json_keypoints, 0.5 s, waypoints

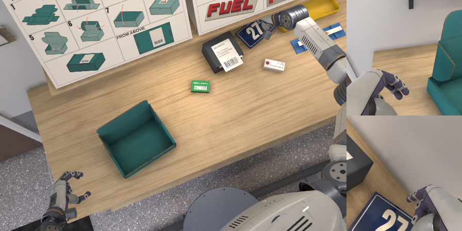R 652 -494 45, 0 0 -100, 99 13 0, 71, tips 15 -12 123, 15 105 124, 6 43 74, -10 40 66, -21 39 59. L 472 367 153, -3 -54 -84, -100 6 0, 50, tips 15 -14 125, 23 -79 125, 6 -80 125, -9 -40 66, -21 -39 60. Base. Camera 253 139 1332, 21 -12 -97, -54 -84 -1
{"right": {"points": [652.7, -493.4, 164.8, 607.1, -499.7, 44.9, 697.8, -487.5, 44.7], "thumb": [15.2, -12.1, 123.0], "index": [15.3, 105.3, 123.8], "middle": [6.2, 43.5, 74.2], "ring": [-9.7, 40.4, 66.1], "little": [-20.9, 38.7, 59.1]}, "left": {"points": [475.5, 432.5, 253.4, 436.5, 369.5, 152.6, 506.7, 365.2, 152.7], "thumb": [15.4, -14.2, 124.6], "index": [23.4, -79.4, 125.4], "middle": [6.0, -79.7, 125.2], "ring": [-9.5, -39.6, 66.0], "little": [-21.2, -39.2, 59.8]}, "base": [0.0, 0.0, 0.000]}

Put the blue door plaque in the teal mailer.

{"right": {"points": [653.1, -494.1, 135.1, 607.4, -500.4, 15.2, 698.4, -488.2, 15.1], "thumb": [15.2, -12.4, 123.5], "index": [15.2, 105.2, 123.8], "middle": [5.7, 44.0, 73.9], "ring": [-9.9, 40.6, 65.9], "little": [-20.7, 38.7, 59.1]}, "left": {"points": [475.7, 432.4, 253.3, 436.7, 369.4, 152.6, 507.0, 365.1, 152.7], "thumb": [15.4, -14.4, 124.6], "index": [23.3, -79.6, 125.7], "ring": [-9.5, -39.6, 65.6], "little": [-21.1, -39.2, 59.8]}, "base": [0.0, 0.1, 0.000]}
